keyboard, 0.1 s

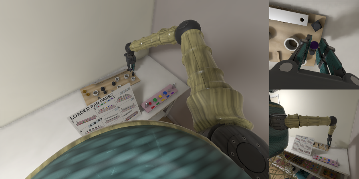R -34 779 817, 1 100 1, 90 -1 44, 23. Base. Head -20 54. Camera 852, 0 81 58, 100 0 0

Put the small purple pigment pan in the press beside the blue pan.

> d16 r7 s9 e3 x7
